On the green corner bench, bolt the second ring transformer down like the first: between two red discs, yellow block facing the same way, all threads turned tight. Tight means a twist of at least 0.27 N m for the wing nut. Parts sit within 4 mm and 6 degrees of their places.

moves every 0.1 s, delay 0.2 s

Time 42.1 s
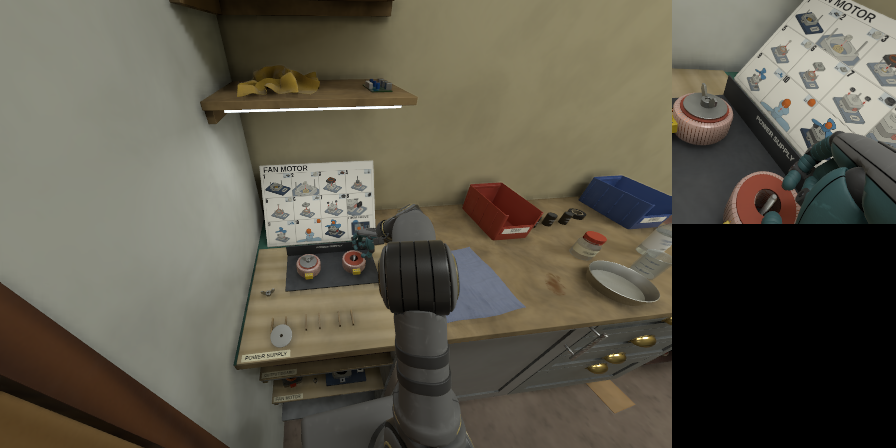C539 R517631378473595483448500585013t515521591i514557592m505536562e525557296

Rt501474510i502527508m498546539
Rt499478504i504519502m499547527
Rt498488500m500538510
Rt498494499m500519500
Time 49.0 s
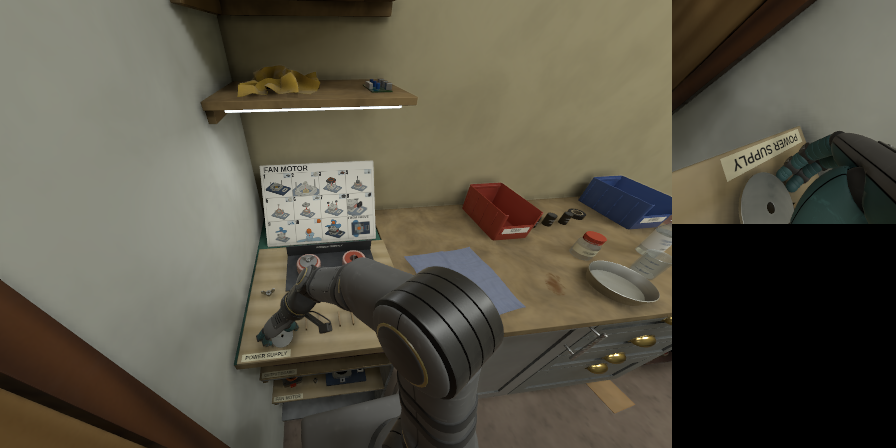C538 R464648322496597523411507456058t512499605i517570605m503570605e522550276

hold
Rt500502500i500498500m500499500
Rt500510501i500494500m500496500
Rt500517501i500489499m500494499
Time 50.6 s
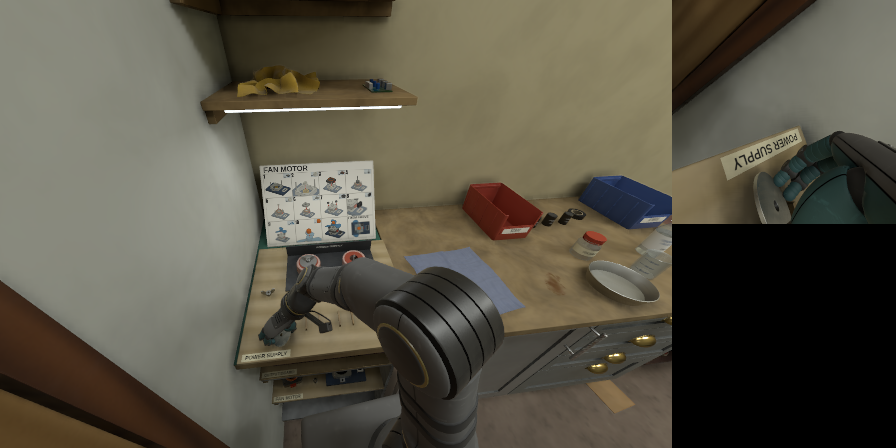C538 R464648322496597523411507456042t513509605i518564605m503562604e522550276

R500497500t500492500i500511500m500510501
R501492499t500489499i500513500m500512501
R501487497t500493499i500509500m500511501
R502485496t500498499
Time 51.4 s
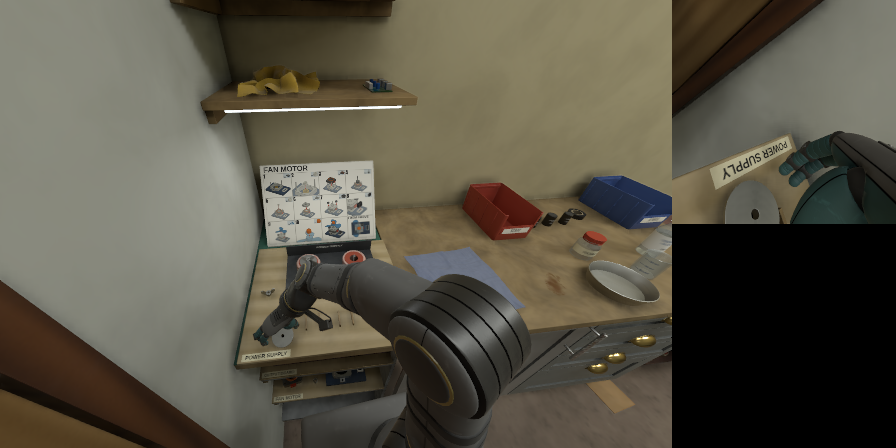C538 R464642321496597523411507456065t513500604i518578605m503577605e525549272

R501500501
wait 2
Rt500498500i499502500m500493499
Rt500494500i498506500m500477491
Rt500491499i496509499m501462471
Rt500490499i496509499m502467464
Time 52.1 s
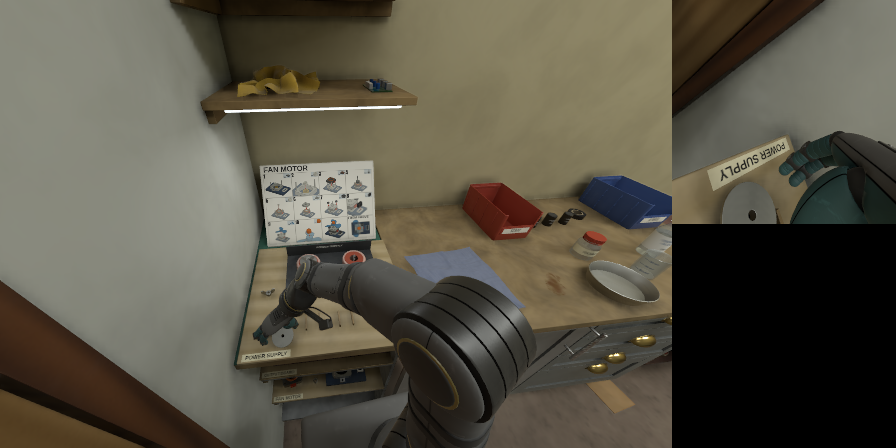C538 R464642320496597523411507456064t513500604i517579605m503574605e525549272

Rm502481467
hold
hold
Rm500500497
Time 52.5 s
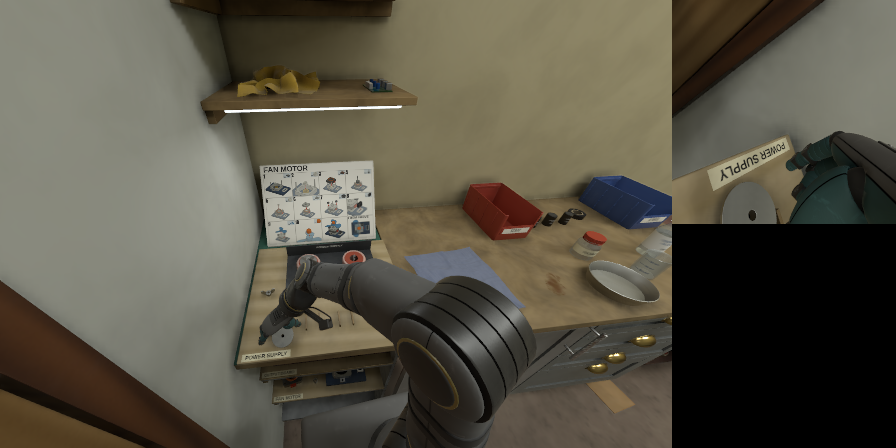C538 R464642320496597523411507456061t513490603i513589604m505537568e525549272

Rt500503501i500497501
R500500501498507500500t500509501i500491501
R500500502497517501500t500509501
R501500502495526502500i500493501
R501501502495530502500t500505500i500496500
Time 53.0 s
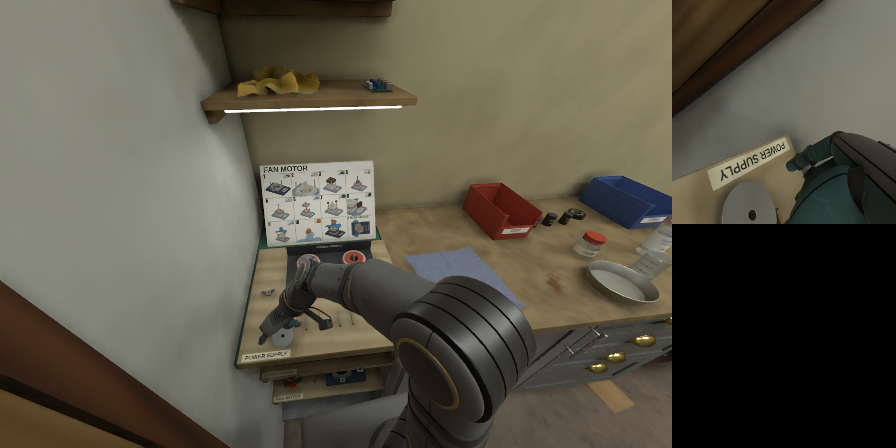C538 R464642320497597522409507460053t513494604i513583605m505537563e526549271

R501504503496524502500t500502501i500496501
R501508503498514501500t500506501i500492501m500500498
R501512503t500503500i500498500m500499500
R501512503t500507500i500495500m500500499
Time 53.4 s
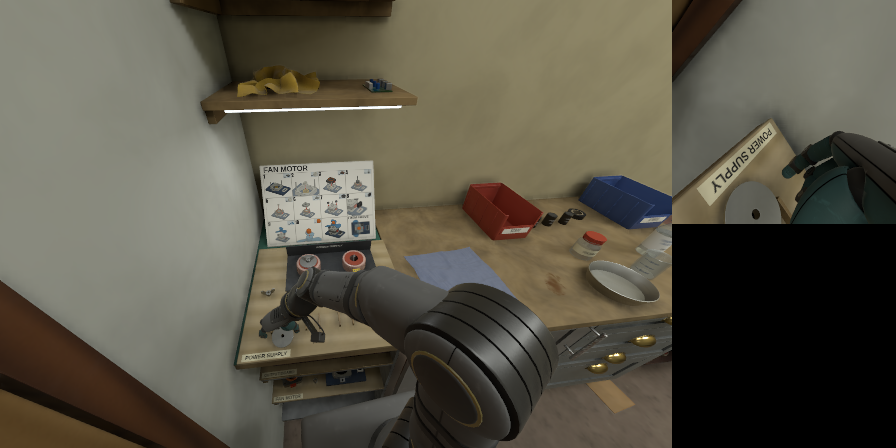C538 R464643321501599517401503490044t513500605i513577606m505537563e527548269

R501511503t500510500i500492500m500500497
R501509502t500498499i500503499m500500501
R501506502m500500501
Rt500494499i500507499
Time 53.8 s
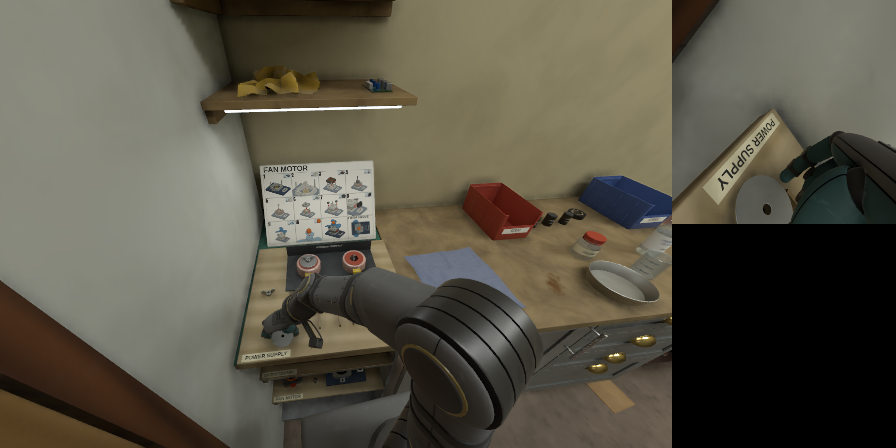C538 R465647322502599517400503492034t513507605i513571606m505537560e525549272

Rt500497500i500503500
hold
hold
Rt500501500i500498500
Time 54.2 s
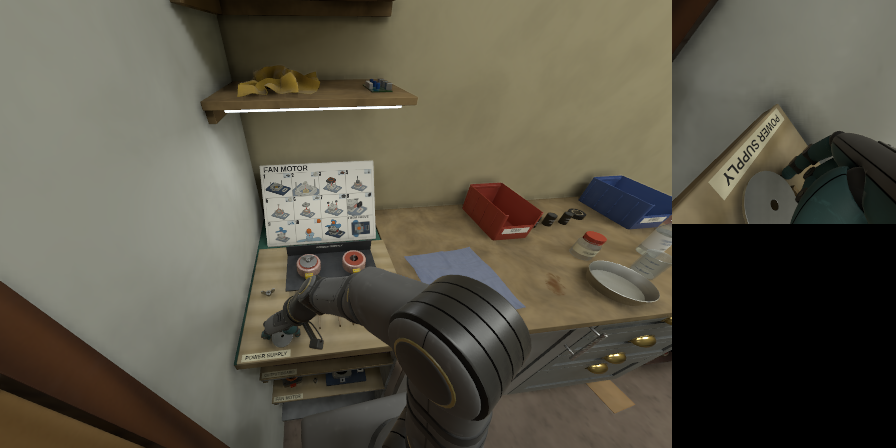C538 R465648322502599517400503492043t513501604i513577605m505537562e525549272

R500499500500501498500t500505500i500494500
R500499500500501497500
Rt500505500i500494500
R500499500t500504500i500494500
Rt499500500i500499500
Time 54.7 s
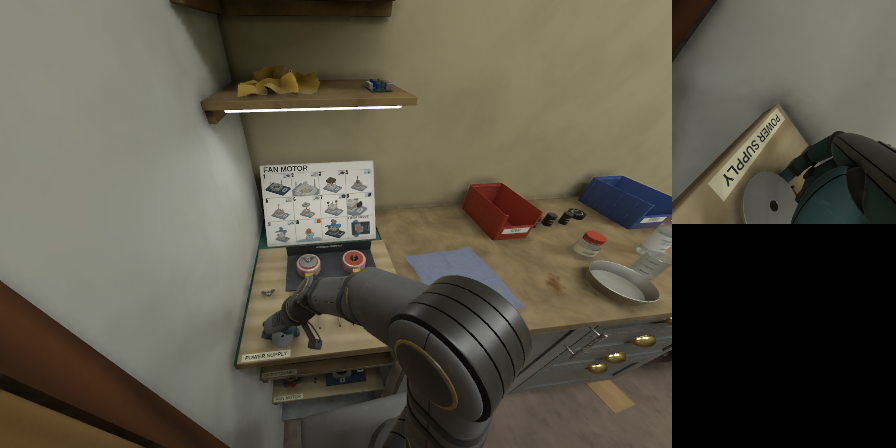C538 R465648322504598517400506493036t513505604i513572605m505537562e525549272

Rt500503500i500496500
Rt500509500i500491500m500500498
Rt501513499i500487499m500500497
Ri501488499
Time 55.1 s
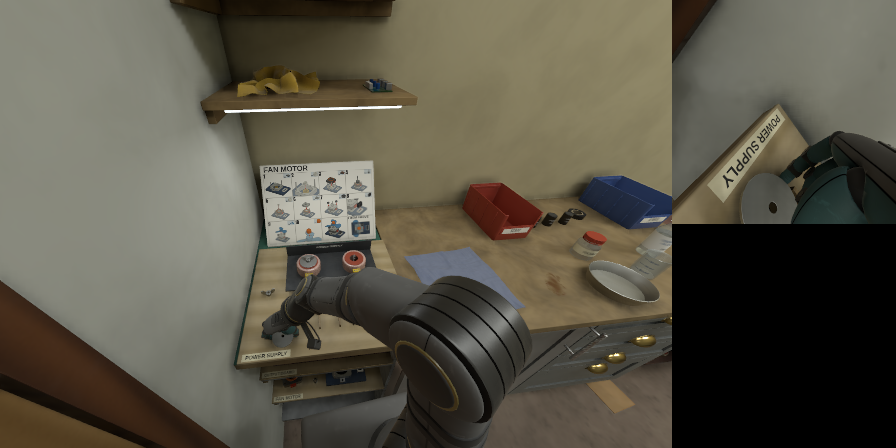C538 R465648322505598517400506493035t513506604i513570605m505537562e525549272

Rt501514499i501487499m500500497
Rm500500497
hold
Rm500500497
R501498501
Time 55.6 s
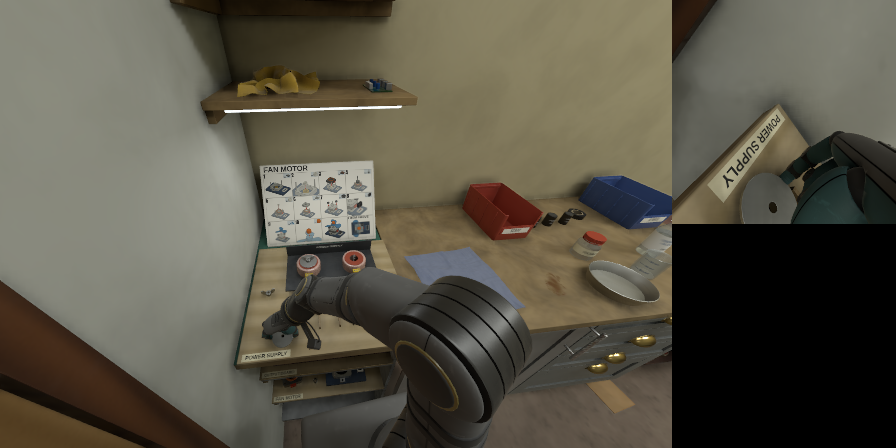C538 R465648322505598517400506493034t513507604i513570605m505537558e525549272

R502493502
R504487505m500500498
R510484511499504500500
R516483519499507500500
